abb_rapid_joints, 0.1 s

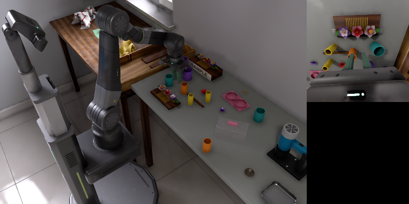R joints -12 24 93 -1 58 10, 508 26 109, 7 1 -100, -5 100 0, 24. Torso joints 351. Base. Camera -240 -916 1068, 39 62 -69, 82 -57 -5
MoveAbsJ [-11.9,24.4,93.4,-0.6,58.3,9.6], vmax, fine, tool0;
g_MoveTo 24.0;
Set_torso [351.5];
Set_base [0.0,0.0,0.0];

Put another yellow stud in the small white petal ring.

MoveAbsJ [-7.2,28.3,88.3,-1.1,56.6,6.9], vmax, fine, tool0;
Set_base [-0.1,-0.2,0.0];
